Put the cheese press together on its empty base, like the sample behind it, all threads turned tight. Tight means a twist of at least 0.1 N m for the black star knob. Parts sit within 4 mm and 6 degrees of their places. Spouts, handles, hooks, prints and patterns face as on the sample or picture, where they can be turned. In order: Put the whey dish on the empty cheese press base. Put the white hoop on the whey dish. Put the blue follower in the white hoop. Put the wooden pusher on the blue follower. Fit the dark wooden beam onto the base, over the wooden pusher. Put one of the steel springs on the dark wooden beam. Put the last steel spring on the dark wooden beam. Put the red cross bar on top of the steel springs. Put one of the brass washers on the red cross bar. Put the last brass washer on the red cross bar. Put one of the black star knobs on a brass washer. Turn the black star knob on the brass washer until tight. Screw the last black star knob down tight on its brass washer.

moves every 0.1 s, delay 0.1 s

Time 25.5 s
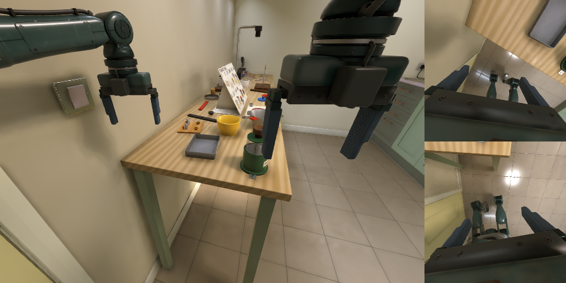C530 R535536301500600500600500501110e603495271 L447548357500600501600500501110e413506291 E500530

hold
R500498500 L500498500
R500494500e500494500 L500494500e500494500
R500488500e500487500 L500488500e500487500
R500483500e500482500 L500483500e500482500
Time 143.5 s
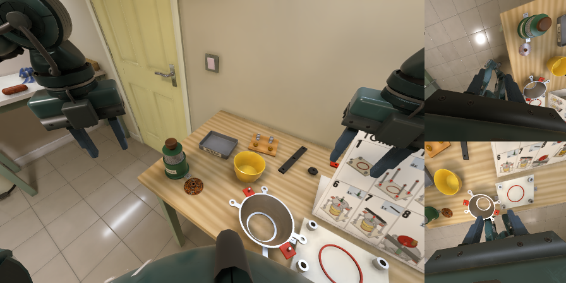C542 R565561300500600500582500443053e627519258 L448561309500600500590500543044e381518276 E505542

B525530500
B524528500
B522527500
B521526500
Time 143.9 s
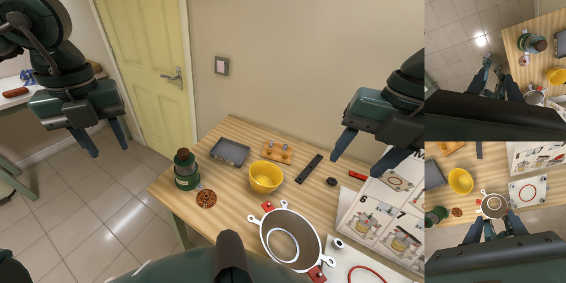C542 R565561300500600500582500443053e627519258 L448561309500600500590500543044e381518276 E505542

B520525500
B519522500
B517520500
B515519500
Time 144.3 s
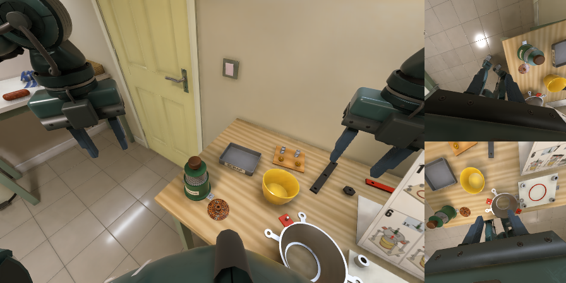C543 R565561300500600500582500443053e627519258 L448561309500600500590500543044e381517276 E505542

B514518500
B513515500
B511513500
B509511500
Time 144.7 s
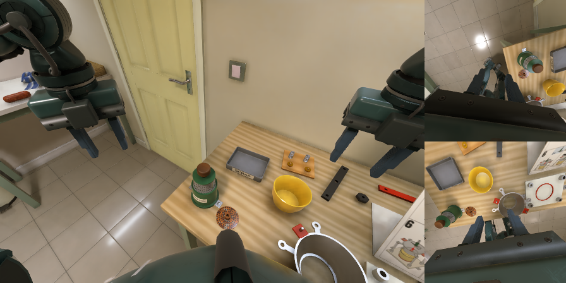C543 R565561299500600500582500443053e627519258 L448561309500600500590500543044e381517276 E505542

B508510500
B506508500
B504506500
B503503500
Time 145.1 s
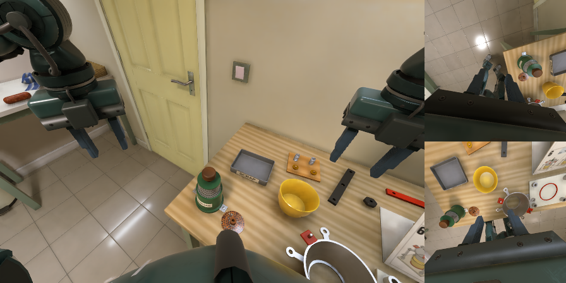C543 R565561299500600500582500443053e627519258 L448561309500600500590500543044e381517276 E505542

hold
hold
hold
hold
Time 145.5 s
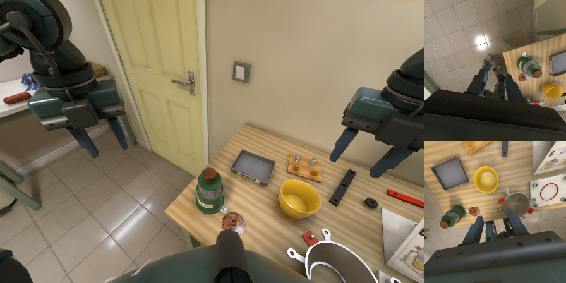C542 R565561300500600500583500443053e627519258 L448561309500600500590500543044e381518277 E505542

hold
hold
R505506507500501500479
R510512516500503500500
R514519524500505500500
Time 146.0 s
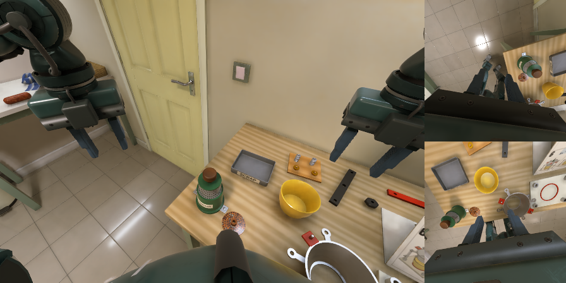C542 R567562302500600500582500443048e627520258 L448561309500600500590500543044e381518277 E505542

R518523530500505500500
R521526534500506500500
R521528535501506500500
R522528536501506500500e497507510
